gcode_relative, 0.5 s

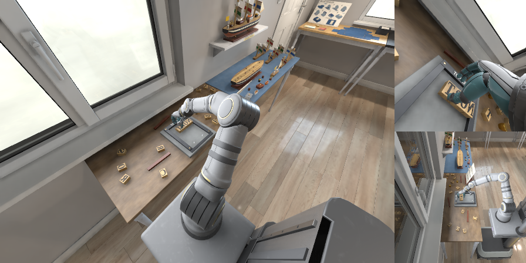R 462 -265 75, 0 0 -100, 100 -2 0, 42, tips 13 12 105, 18 67 106, 4 67 105. Base. Head -48 50. Camera -9 100 699, 43 -48 -76, -75 -67 0

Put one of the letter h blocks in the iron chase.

G91 G1 X0.2 Y0.6 Z0.1 A0.0 B0.0 C0.0 S42.6
M100 (base) -0.9 -47.7 0.0
